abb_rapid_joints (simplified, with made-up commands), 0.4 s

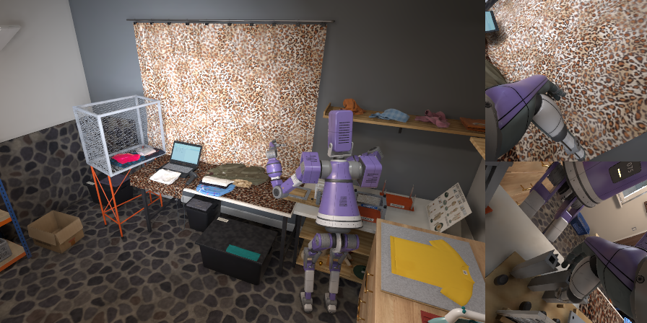R joints 119 33 -129 110 -46 41 55, 331 -31 115, 13 34 -93, -93 37 0, 40, tips 15 19 124, 24 75 125, 6 74 125, -10 40 66. L joints 44 28 29 117 57 -60 71, 559 342 458, 67 -74 -2, -74 -67 0, 96, tips 15 12 123, 21 -106 124, 4 -106 125, -13 -107 122. Torso joints 432. Base. Camera -1641 557 1340, 90 4 -43, 4 -100 1
T_ROB_R: MoveAbsJ [119.3,33.0,-128.9,110.2,-46.3,40.7,55.2], v10, fine, tool0;
T_ROB_R: g_MoveTo 40.2;
T_ROB_R: Set_thumb [15.0,19.1,124.4];
T_ROB_R: Set_index [23.7,74.5,125.3];
T_ROB_R: Set_middle [6.1,74.3,125.3];
T_ROB_R: Set_ring [-10.1,40.0,65.9];
T_ROB_L: MoveAbsJ [44.3,27.5,28.7,116.6,56.9,-60.0,70.9], v10, fine, tool0;
T_ROB_L: g_MoveTo 96.0;
T_ROB_L: Set_thumb [15.0,12.0,123.1];
T_ROB_L: Set_index [21.1,-105.7,124.2];
T_ROB_L: Set_middle [4.0,-106.2,125.3];
T_ROB_L: Set_ring [-12.6,-106.9,121.5];
Set_torso [432.4];
Set_base [0.0,0.0,0.0];

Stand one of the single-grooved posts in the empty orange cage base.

T_ROB_R: g_MoveTo 25.4;
T_ROB_R: Set_thumb [15.1,27.3,124.4];
T_ROB_R: Set_index [23.7,66.8,125.3];
T_ROB_R: Set_middle [6.1,66.5,125.3];
T_ROB_R: Set_ring [-10.1,40.5,66.0];
Set_base [-0.1,0.1,0.0];
